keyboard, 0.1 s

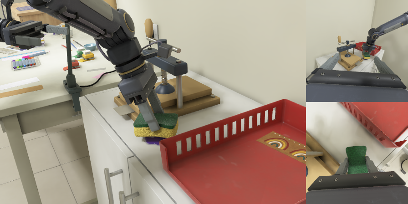R -15 344 646, 34 94 -8, -23 0 -97, 51. L -297 185 878, 92 7 -38, -38 1 -92, 110. Camera 396, -3 42 91, 100 7 0

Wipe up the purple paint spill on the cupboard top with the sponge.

R> f7 w1 x1
